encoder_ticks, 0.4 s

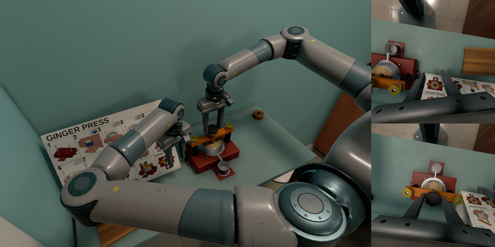R joints 98 11 -100 98 -84 81 -86, 556 41 185, 0 0 -100, 15 99 0, 56. L joints 84 50 -88 118 -95 90 -103, 532 247 145, 1 0 -100, -15 99 0, 50. Torso joints 870. Base. Camera 52 491 841, 62 -39 -68, -56 -83 -4
3162,2174,913,3164,1096,2967,1072,56,2999,2615,1052,3393,962,3068,872,50,870,0,0,2048

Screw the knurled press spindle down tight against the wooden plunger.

3169,2171,905,3162,1104,2961,1214,47,2999,2615,1052,3393,963,3068,872,50,870,0,0,2048
